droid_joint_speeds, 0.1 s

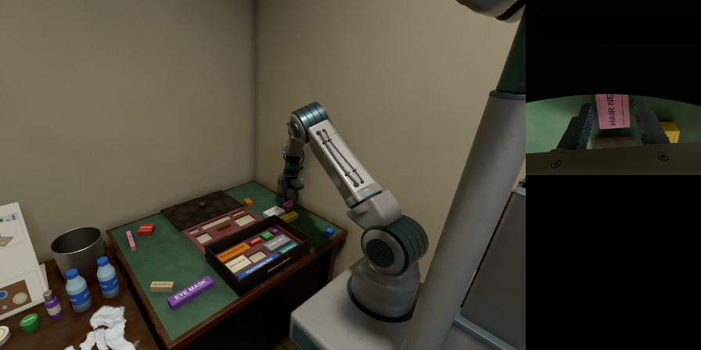R joints 3 50 -29 87 29 50 42, 598 -216 35, 0 0 -100, -99 -11 0, 47. Torso joints 448. Base. Camera -130 566 638, 69 -59 -41, -64 -77 2

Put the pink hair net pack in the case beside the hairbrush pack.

[0.00, 0.03, 0.02, 0.01, 0.02, -0.04, 0.00, 0.57, 0.000, 0.000, 0.000, 0.00]
